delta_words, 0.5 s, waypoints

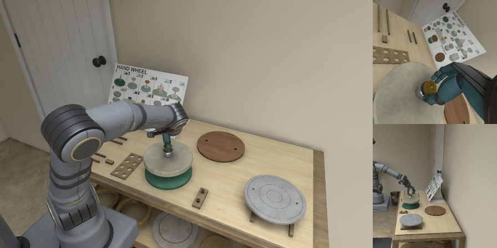R -61 551 693, 0 100 -1, -21 0 98, 40, tips 12 13 105, 18 65 106, 3 65 105. Base. Camera 701, 1 55 84, 100 -2 0

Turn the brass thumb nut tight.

R right 1 down 2 near 1 ccw 65 open 1t500500500i500500500m500500500 B500500500
